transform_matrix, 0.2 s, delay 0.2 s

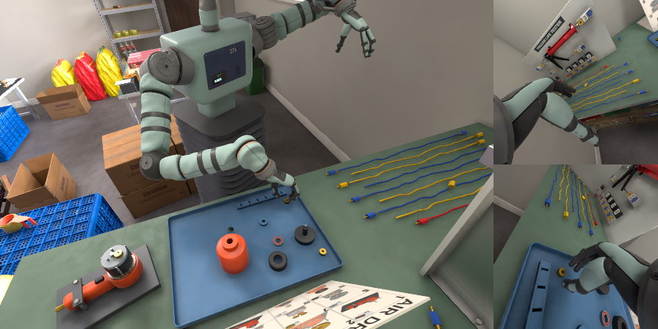R 507 -150 41, 0 0 -100, 82 57 0, 25, tips 13 21 105, 20 59 106, 6 58 105. L 455 234 362, 0 0 -100, -100 0 0, 81, tips 13 10 103, 18 -89 104, 3 -90 105. Base. Camera 846 -544 609, -61 47 -64, 67 73 -10
right matrix: -0.572 0.820 0.003 0.507 0.820 0.572 0.000 -0.150 -0.001 0.002 -1.000 0.041; gripper: 0.025; thumb: 0.013 0.021 0.105; index: 0.020 0.059 0.106; middle: 0.006 0.058 0.105
left matrix: 0.001 -1.000 -0.001 0.455 -1.000 -0.001 0.001 0.234 -0.001 0.001 -1.000 0.362; gripper: 0.081; thumb: 0.013 0.010 0.103; index: 0.018 -0.089 0.104; middle: 0.003 -0.090 0.105
base: 0.000 0.000 0.000

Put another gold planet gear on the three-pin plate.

right matrix: -0.572 0.821 0.003 0.508 0.821 0.572 0.000 -0.145 -0.001 0.002 -1.000 0.034; middle: 0.006 0.059 0.105
left matrix: 0.001 -1.000 0.000 0.455 -1.000 -0.001 0.002 0.234 -0.002 0.000 -1.000 0.362
